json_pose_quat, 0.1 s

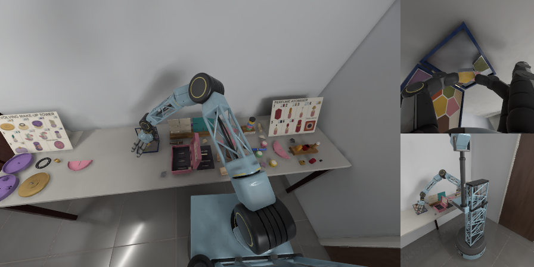R 629 585 841, 4 32 -95, -81 56 15, 32, tips 0 -29 157, 30 110 169, 0 26 161, -30 106 171. Base. Camera 16 201 1704, 63 -3 -78, -5 -100 0
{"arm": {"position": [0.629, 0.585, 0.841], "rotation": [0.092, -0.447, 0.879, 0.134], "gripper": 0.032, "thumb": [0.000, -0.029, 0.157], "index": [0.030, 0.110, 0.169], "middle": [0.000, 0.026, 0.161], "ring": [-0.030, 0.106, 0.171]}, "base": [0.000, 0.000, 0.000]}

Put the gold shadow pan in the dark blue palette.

{"arm": {"position": [0.634, 0.587, 0.833], "rotation": [0.100, -0.417, 0.894, 0.129], "gripper": 0.017, "thumb": [0.000, -0.027, 0.157], "index": [0.030, 0.114, 0.166], "middle": [0.000, 0.021, 0.159]}}
